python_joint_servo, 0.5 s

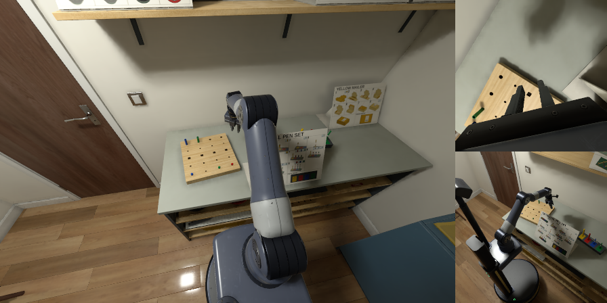R joints 0 59 49 -6 64 35, 698 -19 988, 14 -9 -99, -55 -84 0, 30. Torso joints 576. Base. Head -9 49. Camera 19 143 1598, 64 -11 -76, -16 -99 0
arm.servo_j([0.001, 1.030, 0.862, -0.102, 1.112, 0.618])
arm.gripper.move(0.030)
torso.move(0.576)
base.move(0.000, 0.000, 0.000)
head.move(-0.164, 0.861)

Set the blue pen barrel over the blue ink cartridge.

arm.servo_j([0.003, 1.031, 0.861, -0.101, 1.112, 0.616])
base.move(-0.003, 0.040, -0.001)
